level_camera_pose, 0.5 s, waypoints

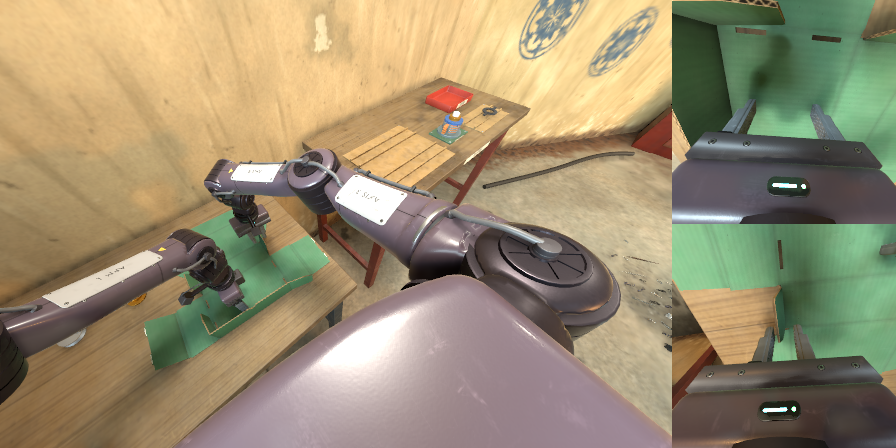R -269 649 437, -2 100 3, -80 0 -61, 27. L -304 693 244, 0 100 0, -60 0 80, 79. Base. Head -38 53. Camera 708, 0 80 60, 100 0 0
R433662359498600503420500439027 L424673311500600500440500580079 B500500500 E500500

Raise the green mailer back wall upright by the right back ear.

R433663359498600503420500439018 L424677311500600499439500580079
